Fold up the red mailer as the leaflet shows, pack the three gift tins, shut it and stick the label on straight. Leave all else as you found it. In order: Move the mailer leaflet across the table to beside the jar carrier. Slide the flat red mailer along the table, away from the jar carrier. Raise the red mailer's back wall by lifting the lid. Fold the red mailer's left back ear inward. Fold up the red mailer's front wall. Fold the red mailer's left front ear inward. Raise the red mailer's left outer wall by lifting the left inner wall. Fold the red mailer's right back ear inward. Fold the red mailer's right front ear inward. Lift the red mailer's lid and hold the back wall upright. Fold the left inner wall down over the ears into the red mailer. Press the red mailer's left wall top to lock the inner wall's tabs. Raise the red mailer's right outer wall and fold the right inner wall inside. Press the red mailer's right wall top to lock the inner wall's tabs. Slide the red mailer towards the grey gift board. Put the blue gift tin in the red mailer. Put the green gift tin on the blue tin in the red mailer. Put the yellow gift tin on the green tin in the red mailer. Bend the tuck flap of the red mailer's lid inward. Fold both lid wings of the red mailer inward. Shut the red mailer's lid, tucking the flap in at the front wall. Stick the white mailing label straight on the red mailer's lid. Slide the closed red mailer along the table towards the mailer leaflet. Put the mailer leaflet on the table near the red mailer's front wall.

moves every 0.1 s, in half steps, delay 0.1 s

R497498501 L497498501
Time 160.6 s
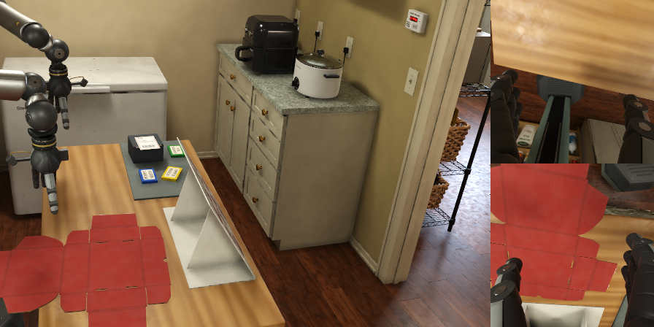C527 R382692562501600499453501588126t500425645i523574647m500574647r477574647e311606538 L355683676499600499547500412126t500576645i523426647m500426647r477426647e288603715

B500499500
B499496500
B498492501
B497488502
B496485502
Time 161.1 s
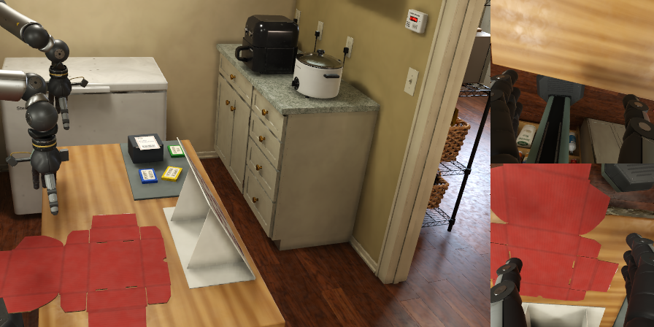C527 R383692560500600499453501588126t500425645i523574647m500574647r477574647e312606537 L356683674499600499547500412126t500576645i523426647m500426647r477426647e288603713

B495481502
B495477502
B494473503
B493470503
B492467503
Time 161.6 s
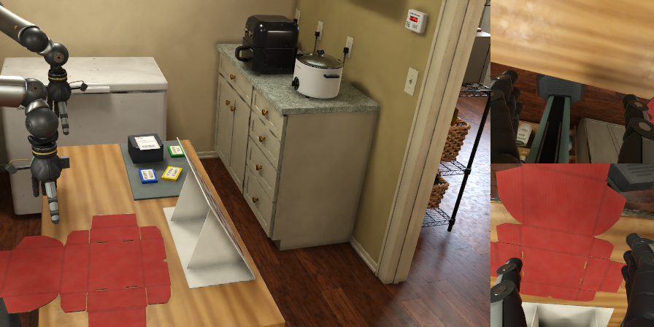C527 R387692549500600499452501588126t500425645i523574647m500574647r477574647e316606526 L359683663499600499548500412126t500576645i523426647m500426647r477426647e291603702

B491463504
B491460505
B490457505
B489454505
B489452505
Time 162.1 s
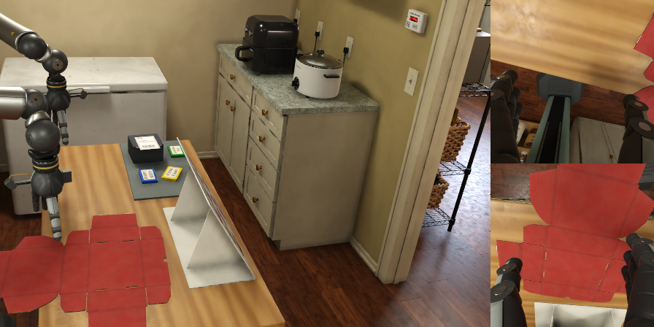C527 R394692530500600499451501587126t500425645i523574647m500574647r477574647e323606507 L364683644499600499550500413126t500576645i523426647m500426647r477426647e295603683

B488449505
B488447505
B487444506
B486442506
B486441507
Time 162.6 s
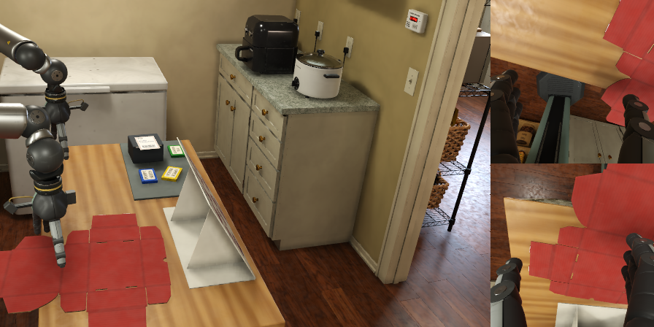C527 R404692505500600499449501586126t500425645i523574647m500574647r477574647e334606481 L372683618499600499551500414126t500576645i523426647m500426647r477426647e302603656

B486438507
B485437507
B485436507
B485435507
B485434507
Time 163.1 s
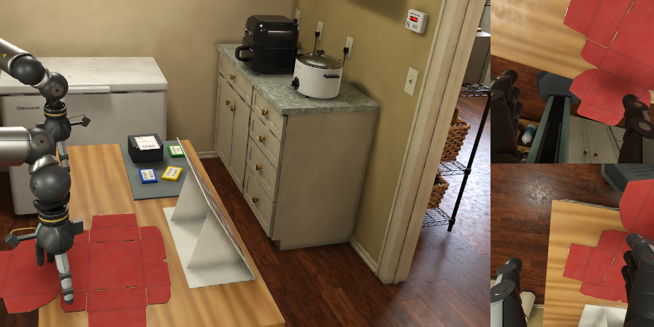C527 R417692476500600499447501585126t500425645i523574647m500574647r477574647e347606450 L381683587499600499554500416126t500576645i523426647m500426647r477426647e311603624

B485435507
B484434507
B484434507
B485434507
B485434507
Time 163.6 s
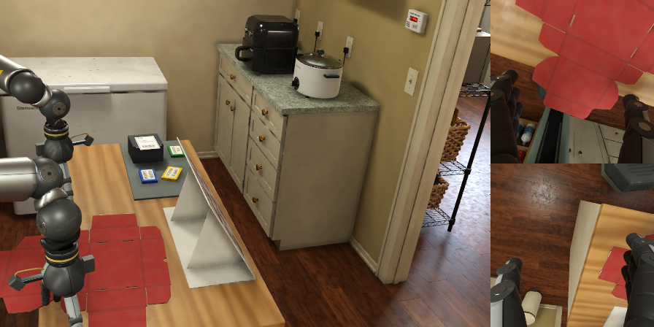C527 R431692444500600499444501583126t500425645i523574647m500574647r477574647e362606417 L393683555499600499556500417126t500576645i523426647m500426647r477426647e321603590

B485436507
B485436507
B485436507
B486439506
B486439506
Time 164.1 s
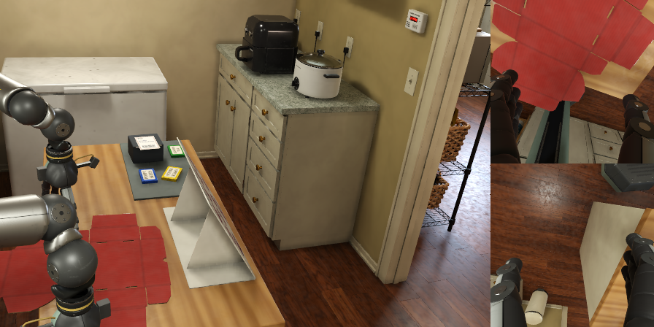C527 R446692415500600499442501582126t500425645i523574647m500574647r477574647e377606385 L405683525499600499558500419126t500576645i523426647m500426647r477426647e332603558

B486441507
B487444506
B487446505
B488447506
B489450506
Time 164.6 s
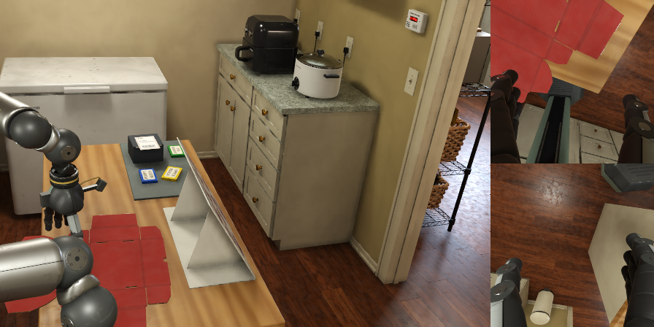C527 R460692388500600499440501580126t500425645i523574647m500574647r477574647e392606357 L416683497499600499560500420126t500576645i523426647m500426647r477426647e343603528

B489453505
B489456505
B490458505
B491461504
B492465503
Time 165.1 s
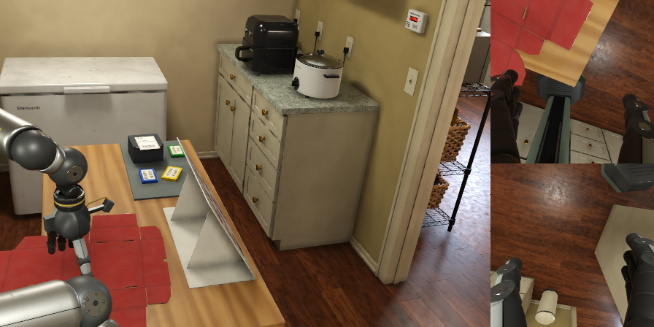C527 R471692368500600500439501579126t500425645i523574647m500574647r477574647e404606335 L425683476499600499561500421126t500576645i523426647m500426647r477426647e352603505

B492468503
B493471503
B494475503
B495479503
B496483502
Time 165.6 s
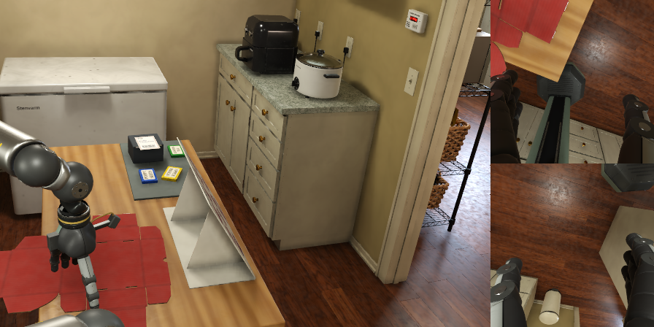C527 R479692355500600500438501578126t500425645i523574647m500574647r477574647e413606320 L431683463499600499562500422126t500576645i523426647m500426647r477426647e358603490

B497486501
B498490501
B499494501
B499497501
B500497502
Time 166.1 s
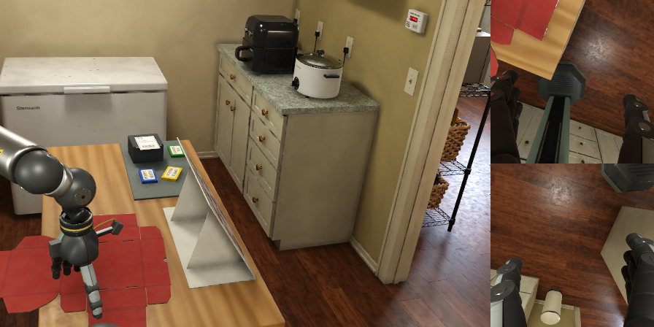C527 R482692350500600500438501578126t500425645i523574647m500574647r477574647e416606315 L434683458499600499563500422126t500576645i523426647m500426647r477426647e360603484

B502494506
B503489511
B504483516
B506478520
B507473524
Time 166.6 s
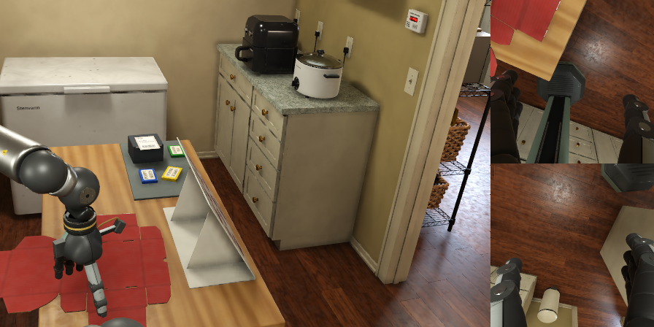C527 R488692353501600499434501576126t500425645i523574647m500574647r477574647e423606314 L436683459499600499566500425126t500576645i523426647m500426647r477426647e362603481

B508470528
B510466533
B511461537
L497500501 B512458540
B513454544
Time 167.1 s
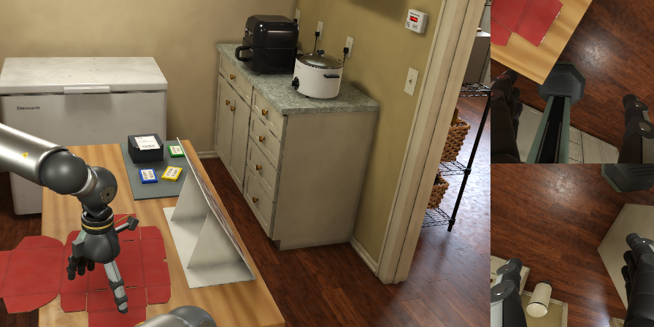C527 R508692363501600499426501567126t500425645i523574647m500574647r477574647e447606316 L444683461500600499574500433126t500576645i523426647m500426647r477426647e367603475

B515451546
B516447550
B516446552
B517444555
B518441557
